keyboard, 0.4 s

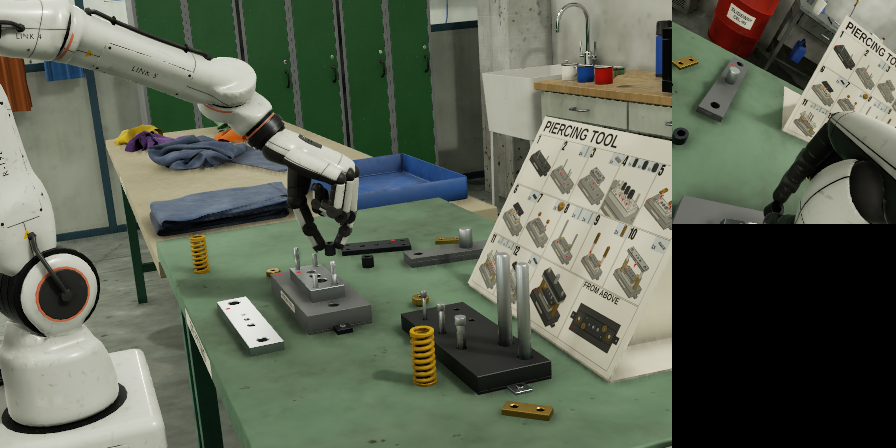R -41 366 1369, 1 100 1, 100 -1 -3, 3, tips 21 47 176, 22 81 178, 9 63 90, -14 60 80, -31 59 73. Base. Camera 469, -2 24 97, 100 9 0

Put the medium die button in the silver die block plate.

> a24 f13 s23 q3 x3 middle 0 1 -1
